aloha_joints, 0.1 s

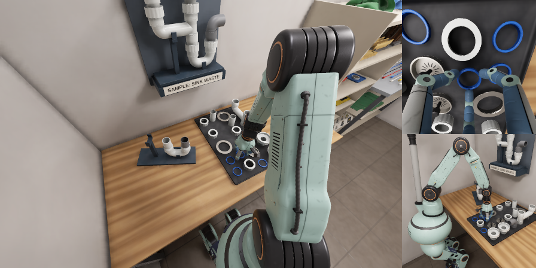R joints 33 27 125 14 21 -101, 302 -213 31, -1 1 -100, 56 83 0, 44, tips 0 -29 147, 26 15 147, -27 16 146. Torso joints 246. Base. Camera 42 174 708, 56 -30 -78, -47 -88 0
[0.569, 0.474, 2.186, 0.249, 0.365, -1.768, 0.31, 0.000, -0.029, 0.147, 0.026, 0.015, 0.147, -0.027, 0.016, 0.146, 0.246, 0.000, 0.000, 0.000]

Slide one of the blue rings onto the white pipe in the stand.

[0.511, 0.398, 2.189, 0.194, 0.429, -1.639, 0.21, 0.000, -0.026, 0.146, 0.022, 0.012, 0.146, -0.023, 0.014, 0.146, 0.246, 0.000, 0.000, 0.000]
